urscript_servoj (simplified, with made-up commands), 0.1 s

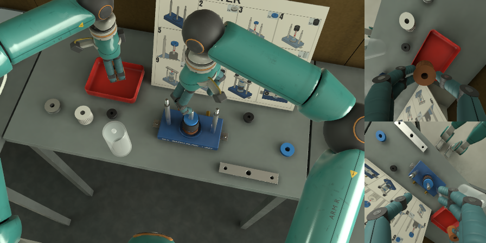R joints 126 49 -72 89 108 -101 -60, 492 -54 200, 0 -1 -100, -66 75 0, 52, tips 0 -35 146, 12 34 147, -12 34 147. L joints 134 55 -106 75 -62 81 63, 593 174 130, 0 1 -100, 92 38 0, 36, tips 0 27 145, 12 -27 146, -12 -26 146. Torso joints 408. Base. Camera 116 -65 905, 40 5 -91, 13 -99 0
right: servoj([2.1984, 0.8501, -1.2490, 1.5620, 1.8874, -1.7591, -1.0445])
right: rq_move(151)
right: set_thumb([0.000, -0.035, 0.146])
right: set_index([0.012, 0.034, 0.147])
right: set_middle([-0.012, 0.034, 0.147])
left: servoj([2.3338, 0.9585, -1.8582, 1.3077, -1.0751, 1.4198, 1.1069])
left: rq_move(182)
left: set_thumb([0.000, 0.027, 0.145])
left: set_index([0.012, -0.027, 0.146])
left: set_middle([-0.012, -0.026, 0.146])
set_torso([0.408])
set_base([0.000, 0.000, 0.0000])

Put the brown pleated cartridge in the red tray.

right: servoj([2.2016, 0.8145, -1.2484, 1.5380, 1.8796, -1.7528, -1.0332])
right: rq_move(150)
left: servoj([2.2598, 0.9902, -1.8597, 1.2525, -1.1153, 1.3918, 0.9466])
left: rq_move(212)
left: set_thumb([0.000, 0.021, 0.144])
left: set_index([0.012, -0.022, 0.145])
left: set_middle([-0.012, -0.020, 0.145])
